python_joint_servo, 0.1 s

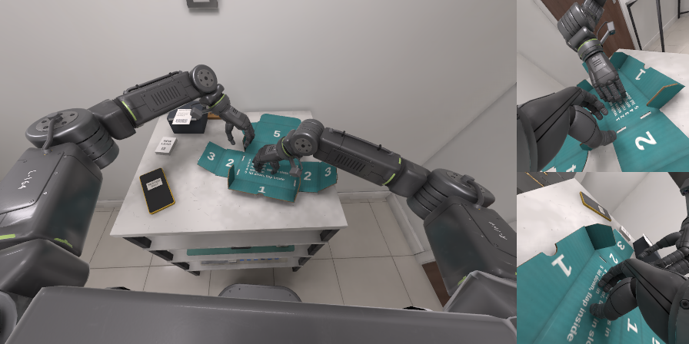R joints 62 32 -74 101 70 -57 -14, 487 0 865, 8 -1 -100, 24 97 1, 30, tips 12 18 105, 17 61 105, 3 60 105, -10 59 102, -23 62 92. L joints 81 30 -86 69 119 -73 -62, 550 89 925, -11 1 -99, 11 99 0, 28, tips 13 -19 105, 18 -60 105, 4 -60 105, -11 -60 102, -24 -62 92. Torso joints 696. Base. Camera 124 4 1357, 59 3 -81, 6 -100 0
right.servo_j([1.074, 0.558, -1.299, 1.767, 1.228, -0.987, -0.237])
right.gripper.move(0.030)
right.move_thumb(0.012, 0.018, 0.105)
right.move_index(0.017, 0.061, 0.105)
right.move_middle(0.003, 0.060, 0.105)
right.move_ring(-0.010, 0.059, 0.102)
right.move_little(-0.023, 0.062, 0.092)
left.servo_j([1.421, 0.531, -1.496, 1.206, 2.068, -1.281, -1.076])
left.gripper.move(0.028)
left.move_thumb(0.013, -0.019, 0.105)
left.move_index(0.018, -0.060, 0.105)
left.move_middle(0.004, -0.060, 0.105)
left.move_ring(-0.011, -0.060, 0.102)
left.move_little(-0.024, -0.062, 0.092)
torso.move(0.696)
base.move(0.000, 0.000, 0.000)

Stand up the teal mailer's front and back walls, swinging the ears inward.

right.servo_j([1.046, 0.561, -1.309, 1.756, 1.217, -0.960, -0.246])
right.gripper.move(0.015)
right.move_thumb(0.027, 0.022, 0.104)
right.move_index(0.017, 0.057, 0.105)
right.move_little(-0.024, 0.061, 0.092)
left.servo_j([1.414, 0.411, -1.483, 0.969, 2.049, -1.288, -1.217])
left.move_thumb(0.014, -0.019, 0.104)
